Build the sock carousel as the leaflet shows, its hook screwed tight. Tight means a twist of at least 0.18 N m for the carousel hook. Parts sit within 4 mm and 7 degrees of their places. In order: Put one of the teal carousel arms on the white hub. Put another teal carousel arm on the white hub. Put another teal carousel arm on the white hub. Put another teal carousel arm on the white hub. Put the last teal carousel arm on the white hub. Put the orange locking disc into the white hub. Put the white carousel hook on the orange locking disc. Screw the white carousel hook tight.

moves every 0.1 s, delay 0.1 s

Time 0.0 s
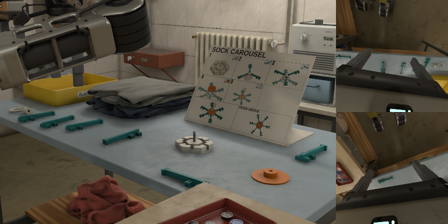C515 R442550497500600500441500581110e481514439 L396540549500600500441500581110e325490561

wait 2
Le499492494
Le498487489
L498503501e496492491
L492511503e491504499
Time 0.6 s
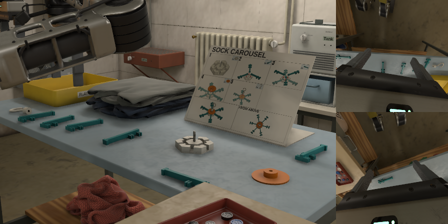C515 R442550497500600500441500581110e481514439 L396540549500600500441500581110e324487558

L485522506
L478532509
L474538511
L472541512
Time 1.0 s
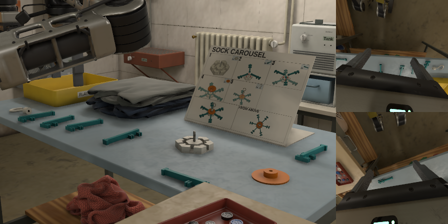C515 R442550497500600500441500581110e481514439 L390549551500600500441500581110e318493560

L474538511
L479530508
L483523507
L486521506
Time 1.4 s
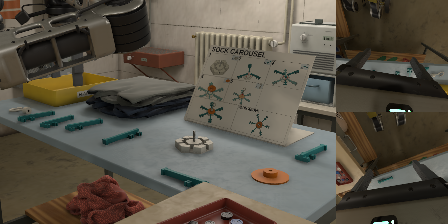C515 R442550498500600500441500581110e481514439 L379565556501600500441501581110e307518565

L492517504e508566503
L502509503500501501500e505515502
L508502502501500501500e503480504
L509500502500498500500e504485504
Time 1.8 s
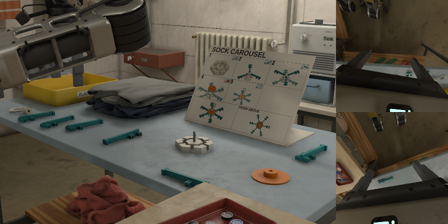C515 R442550498500600500441500581110e481514439 L376572558500600499442501581110e309541567

L510500502500499500500e511503507
L512500502e517510508
L513499502
L520498501e528519511
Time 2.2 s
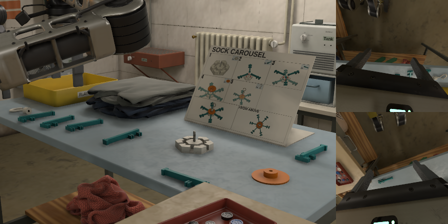C515 R442550497500600500441500580110e481514439 L381571558500600500441500581110e313539570

L531494500e545518514
L542488500e553504515
L547486499e551491513
L548486499e551487509
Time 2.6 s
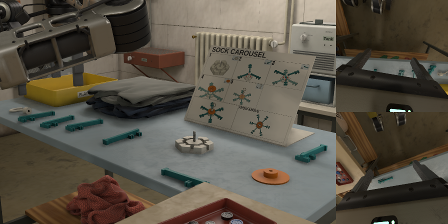C515 R442550498500600500441500581110e481513439 L393569559500600500441500581110e330545575

L549486500e549486505
L550486500e547485501
L550486500e547486497
L550487500e544487494
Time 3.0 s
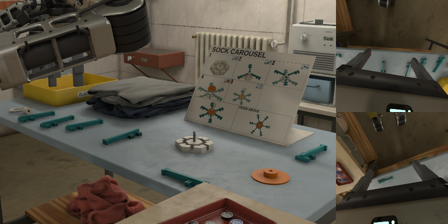C515 R442550497500600500441500581110e481514439 L414563559499600500441499580110e353539578

Re500501500 L550487499e544485490
Re500501500 L550487499e541479488
L549487500e539477485
L545487500e535477483
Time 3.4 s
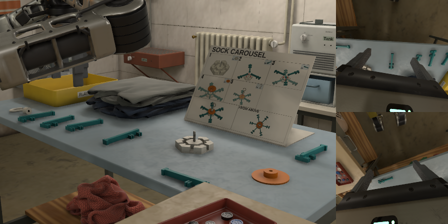C515 R442550497500600500441500581110e481514439 L436557559499600500441499580110e372531574

L536490500e525479485
L525494500e518484488
L512497500e506493495
Le502498499
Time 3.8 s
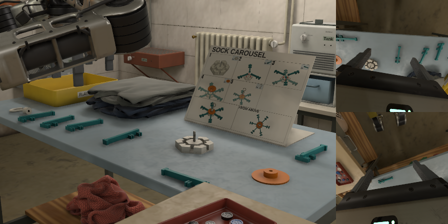C515 R442550497500600500441500581110e481514439 L451552559499600500441499580110e385522567

hold
hold
B502500502
B512500513
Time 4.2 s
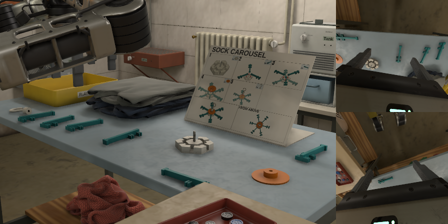C515 R442550497500600500441500581110e481514439 L452552559500600500441500581110e385521567

B527501531
L501502503 B541502548
R501501503 B548502557
B549502557
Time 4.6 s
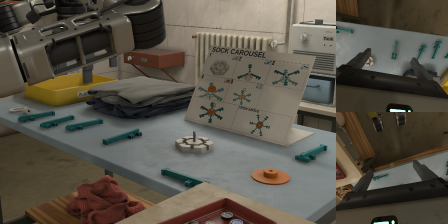C515 R446550509500600500434500575110e489514455 L451552571500600501434500575110e383521574

R499500500 B542502549
B530501534
B514501516
R500499497 L500498497 B510500500
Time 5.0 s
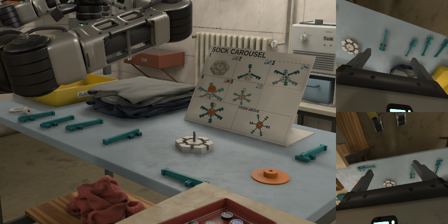C515 R450550533500600500424500565110e501514484 L447553595500600500424500565110e379521587

B520500491
L502501501 B536499486
B549499483
B554499482
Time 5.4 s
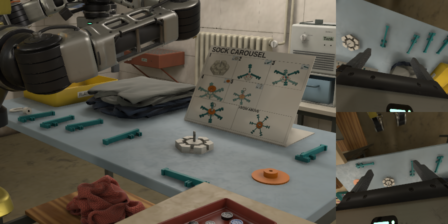C515 R457550537500600500425500566110e507514489 L454552599500600500425500566110e387521594

B550500484
B539500488
B523500492
hold
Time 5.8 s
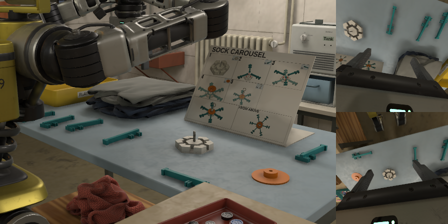C515 R475550551500600500428500570110e522514499 L475553613500600500428500570110e406521609

hold
hold
hold
hold
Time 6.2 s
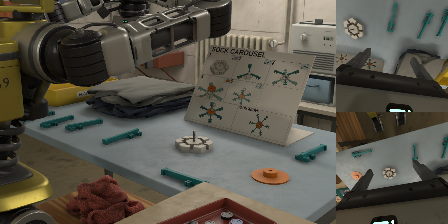C515 R475550551500600500429500570110e523514500 L476552613500600500429500570110e408521611

hold
R508500490500508500460e505491485 L488500499e487497505
R517500479500517500460e511488469 L474500498e472494509
R526502466501526499460e516494456 L460502496e456490511
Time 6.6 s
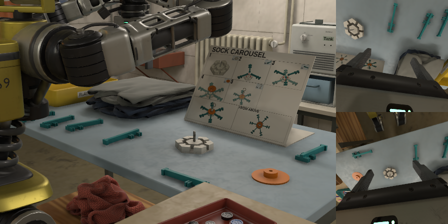C515 R477550550500600500432500573095e524512498 L474552613500600500429500570110e406521611

R532507459501534499468e518503448 L451508495e446489509
R532520459500539499500e516510447 L453522495e448501508
R527534464499540499500e512517453 L460537496e456515506
R521546472499539499500e509521462 L468548498
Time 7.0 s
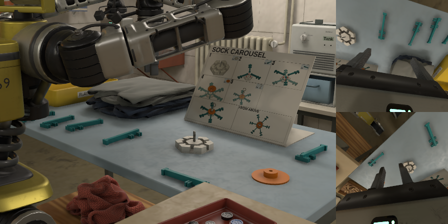C515 R490554534502600501473499596038e531513477 L456557611500600501429500570110e385518615

R517553477500537499500e506524469 L473551498
R515555480500536499500e504523473 L476551497
R514554480500536499500e502529476 L478550498
R513552481499534499500 L482540499
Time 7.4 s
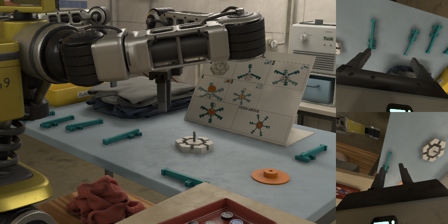C515 R498576523503600499529500596038e534523462 L443578610500600500429500570110e371528616

R512548482499531499500 L487527499
R508538488500521499500e499511489 L494514499e493509499
R504526494500511500500e498511494
R502512498
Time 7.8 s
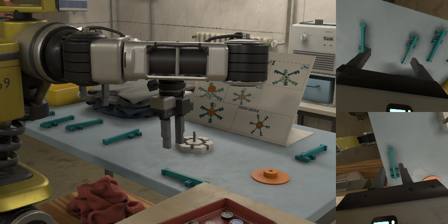C515 R503597516503600497567500574038e534532454 L438591609500600500429500570110e366533615

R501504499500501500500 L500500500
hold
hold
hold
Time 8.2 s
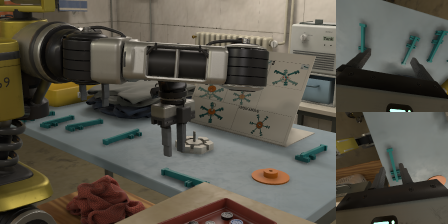C515 R503600515503600497570500572038e534535453 L438591609500600500429500570110e366533615

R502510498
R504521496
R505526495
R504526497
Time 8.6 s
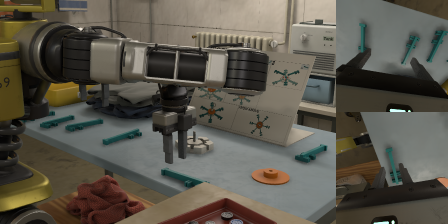C515 R504606514503600497570500572038e534537453 L438591609500600500429500570110e366533615

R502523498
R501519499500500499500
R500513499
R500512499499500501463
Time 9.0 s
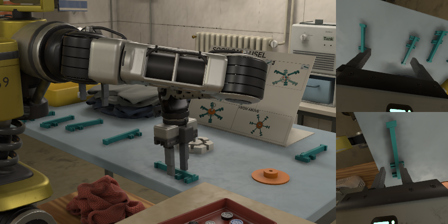C515 R505612514505600498570498572037e533540452 L437591609500600500429500570110e366533615

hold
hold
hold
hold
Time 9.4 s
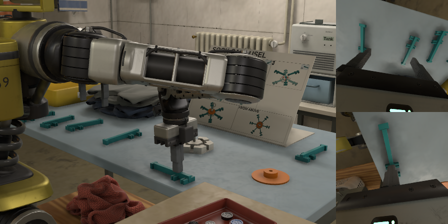C515 R505612515504600499569498572000e534540452 L437591609500600500429500570110e366533615

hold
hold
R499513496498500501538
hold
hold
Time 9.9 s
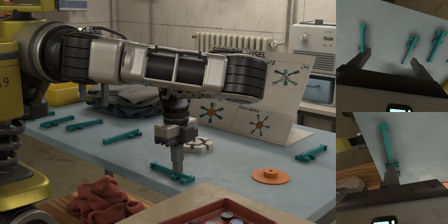C515 R505612515504600499569498572012e533540452 L437591609500600500429500570110e366533615

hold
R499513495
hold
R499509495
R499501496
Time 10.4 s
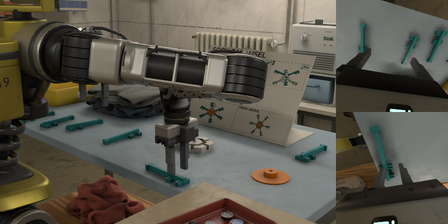C515 R505612515502600498569500572037e534540452 L437591609500600500429500570110e366533615

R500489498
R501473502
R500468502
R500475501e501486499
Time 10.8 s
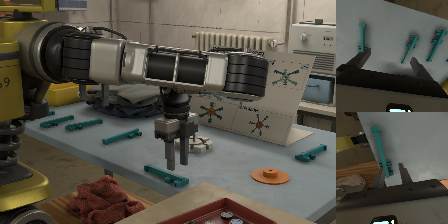C515 R505607514503600497570500572038e534538452 L438591609500600500429500570110e366533615

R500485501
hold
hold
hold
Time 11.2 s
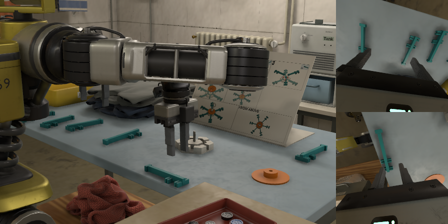C515 R505599515503600497570500572038e534534452 L438591609500600500429500570110e366533615

R500500500
hold
R496499502500501499500
R489496504500502499500
R481497508500503500500
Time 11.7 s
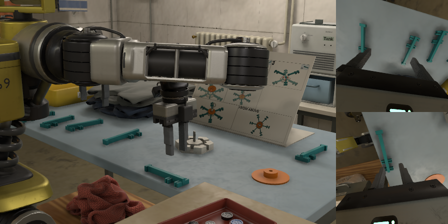C515 R504599515504600497570500571038e534534452 L438591609500600500429500570110e366533615

R473502511500504500500
R475509509500504500500
R486513505
R496512502
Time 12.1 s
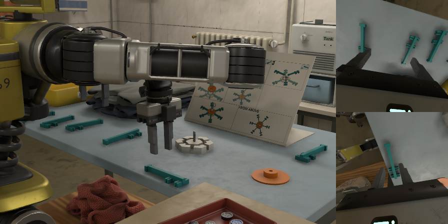C515 R494601519504600497574499567038e535536463 L437591609500600500429500570110e366533615

R499506500
hold
R500500500
hold
hold
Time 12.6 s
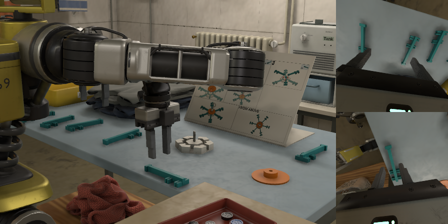C515 R494603519504600497574499567038e535537464 L438591609500600500429500570110e366533615

R500509500
R500518500
R500521500500499501500
R499520500
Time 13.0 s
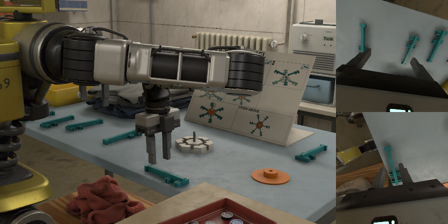C515 R494608519503600497574500567038e535539464 L438591609500600500429500570110e366533615

R499519500
R500516500
R500509500
hold
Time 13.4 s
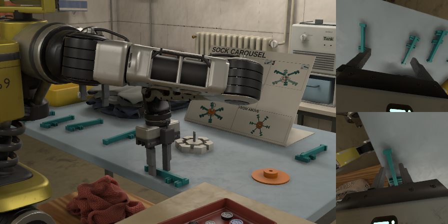C515 R494615519503600497573500568038e534543465 L438591609500600500429500570110e366533615

R500500500
R500500500500500500462
hold
hold
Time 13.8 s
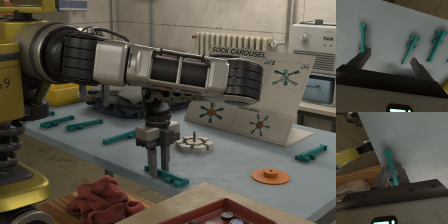C515 R493616519503600497573500568014e534544465 L438591609500600500429500570110e366533615

hold
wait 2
R500489500 L495500505500493500460
R502478503500502500500e502486500 L489500510500483500460
R507472513500511500500 L481500516500472500460
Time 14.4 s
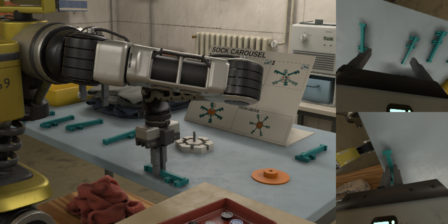C515 R493614519503600497573500568009e534543464 L437591610500600500426500567092e365533615

R513474525501521501500 L476500520500464500468
R520484537501529501500 L472500524500458500500
R524494544501533500500 L471500525501455500500
R526499548502535500500 L470500526501455500500
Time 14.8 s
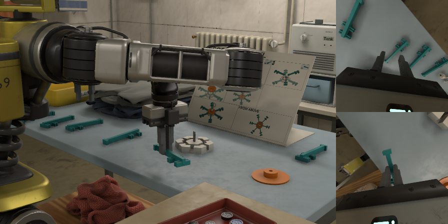C515 R499604529501600497589500545009e535538469 L427591618500600500403500522038e355533612

R526501547502535500500 L470500526500455500500
R525503543502532500500 L470500525500454500500
R521507537502528499500 L470501525500454500500
R514513523501518499500 L470500526501455501500
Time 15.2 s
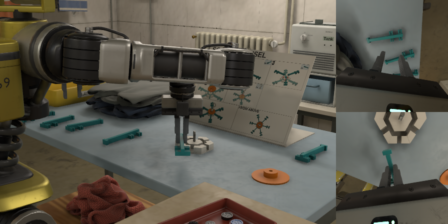C515 R510604549499600499600501496009e533540481 L414591629500600500411500455038e345533607

R506515510501508499500e497504509 L470500526501455501500
R502511502 L470500525500455501500
L470500525500455500500
L470502524500454500500
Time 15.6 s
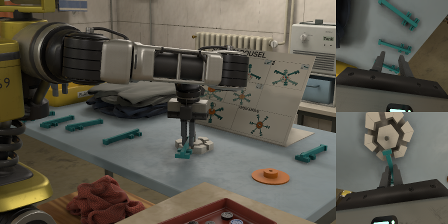C515 R513609555500600500598500478009e531542486 L401591640498600500459499409038e339533604

L471505523501454501500
L472510522500455502500
L474515520500456502500
L477517517500459502500
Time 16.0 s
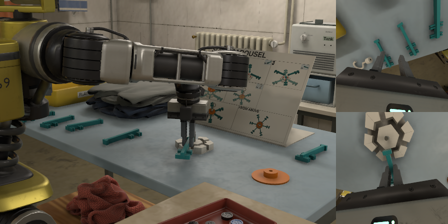C515 R513609555500600500598500478009e531542486 L388593650498600499526499403038e337533602

L480517514500465501500
L487516508500478501500
L494515504500490501500
L499509501500497500500
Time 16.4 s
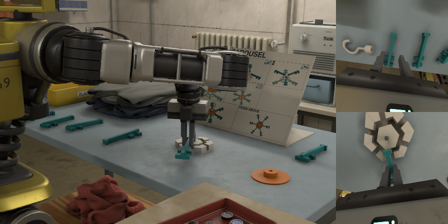C515 R513609555500600500598500479009e531542486 L379601656497600497570500428038e337534602

L500503500
hold
hold
hold
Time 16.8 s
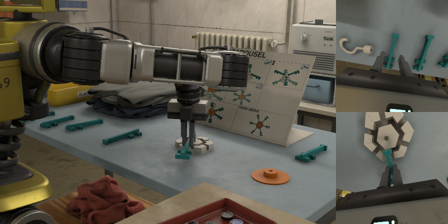C515 R513609555500600500598500479009e531542486 L379603656497600496572500430038e337535602

R503501499 L501508501
R506502497 L501517501501500500500
L501521501
R501501499 L501520501
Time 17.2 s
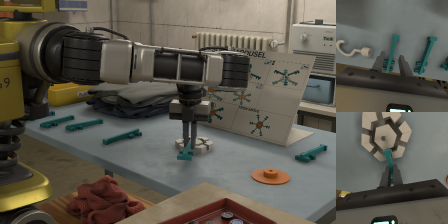C515 R515610554500600500598500479009e531542485 L379608657497600497571500430038e338535603

R500503500 L500519500
R500505500 L500516500500500500462
R500505500 L500509500
R500505500
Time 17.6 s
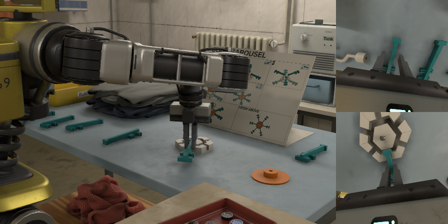C515 R515611554500600500598500479009e531543485 L379615657497600497572500430020e340537604

hold
hold
hold
R500506500 L500488500
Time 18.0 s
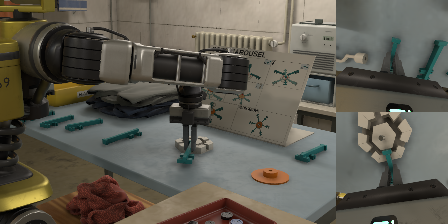C515 R515612554500600500598500479009e531543485 L380615657497600497572500430009e340537604

R500511500 L503477498500501500500
R500509499 L515472492500506500500
R500503500500499500521 L529475483500511500500
R500501500 L541484477500515500500
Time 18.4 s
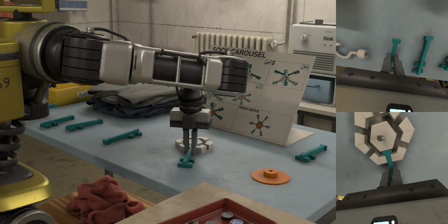C515 R515615554500600500598500479009e531545485 L384606655497600498567500426009e339536603

R500499500500500500500 L547495473500517500500
R500491500 L549500471500517499500
R500480498 L549500470500517499500
R501472487 L549500471500517499500e526504513
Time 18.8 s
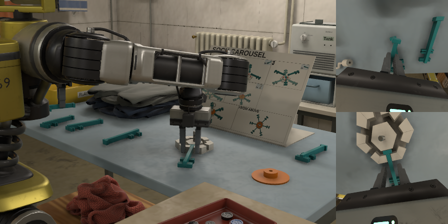C515 R515613554500600500598500479030e531544485 L404604643497600499547500412009e343537606

R502469475 L550500471500517500500e531503514
R503469465 L550500471500517500500e533504513
R503472459 L549500471500517499500e537504512
R504478455 L549500471500517499500e538505510
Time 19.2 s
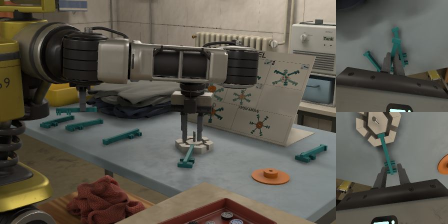C515 R516599543500600501598500479030e534538475 L426604630497600500523501403009e356539612

R503484452499500501500 L549500471500518499500
R503491452 L549500471499517499500
R503497454 L550500471499517499500
R503500463 L550500471500517499500
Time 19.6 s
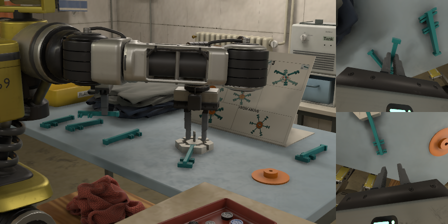C515 R517594522500600500598500479030e534534455 L447604618498600500497500400009e374541616

R502500475 L549500471500517499500
R501500488 L549500471500517499500
L549500471500517499500
L549500471500517499500
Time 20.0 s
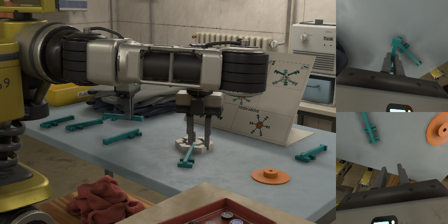C515 R518593513500600500598500479030e532534442 L469604605499600500471500404009e395543614

R500501500 L549500471500517499500
L550500471500517499500
L549500472500517499500
L546502474500516499500
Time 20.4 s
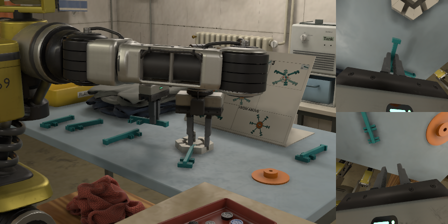C515 R518594513500600500598500479030e532534442 L490604593499600500447499415009e417544606

L540505477500515499500
L525511485500510499500
L511516494
L503512500
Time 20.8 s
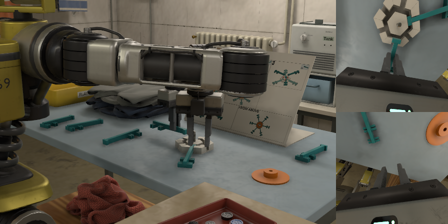C515 R518594513500600500598500479030e532534442 L505607585500600500433500426009e433545594

L500504500500500500500
hold
hold
hold
L500503501
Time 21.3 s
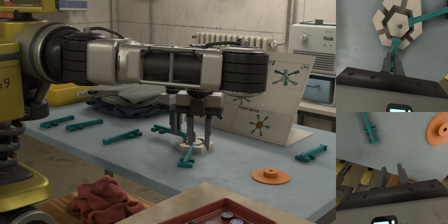C515 R518594513500600500598500479030e532534442 L505609584500600500433500426009e434546593

L501505501501501500500
L501506500
L501506500
hold
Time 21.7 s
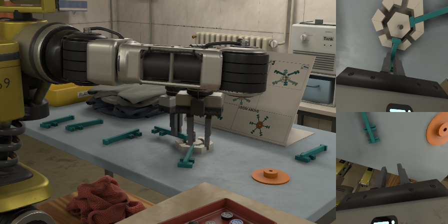C515 R518594513500600500598500479030e532534442 L505611585500600501432500427009e434547593

R500500500 L500503500
hold
hold
hold
L500506500
